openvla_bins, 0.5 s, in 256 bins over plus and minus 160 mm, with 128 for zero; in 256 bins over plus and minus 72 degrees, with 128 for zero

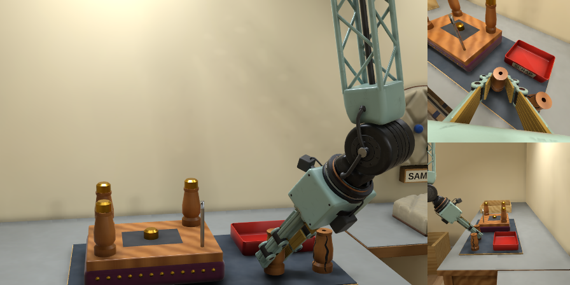R 125 220 1099, -42 64 64, 78 -11 62, 40. Base. Camera 1268, 1 -98 -18

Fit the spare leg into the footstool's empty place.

95 53 113 128 125 127 44 128 128 128
